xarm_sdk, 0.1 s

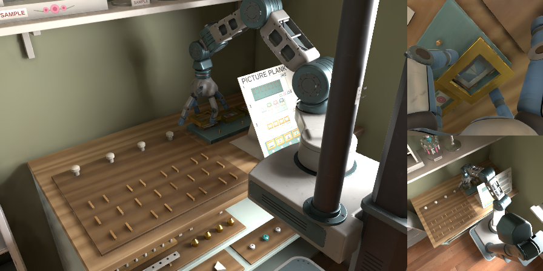R 624 -23 65, 0 0 -100, 100 0 0, 78, tips 0 -48 157, 109 0 149, 0 49 157, -109 0 149. Base. Camera -375 694 645, 72 -51 -48, -59 -80 -4
arm.set_servo_cartesian([623.5, -22.8, 65.2, -179.8, 0.2, 90.0])
arm.set_gripper_position(415)
arm.move_thumb(0.0, -48.3, 157.3)
arm.move_index(109.3, 0.0, 149.2)
arm.move_middle(0.0, 49.0, 157.4)
arm.move_ring(-108.9, 0.0, 149.3)
base.move(0.0, 0.0, 0.0)

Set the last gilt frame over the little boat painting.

arm.set_servo_cartesian([625.5, -34.4, 52.1, -179.9, 0.4, 89.9])
arm.set_gripper_position(336)
arm.move_thumb(0.0, -44.6, 156.7)
arm.move_index(108.9, 0.0, 149.4)
arm.move_middle(0.0, 42.5, 156.6)
arm.move_ring(-109.0, 0.0, 149.3)
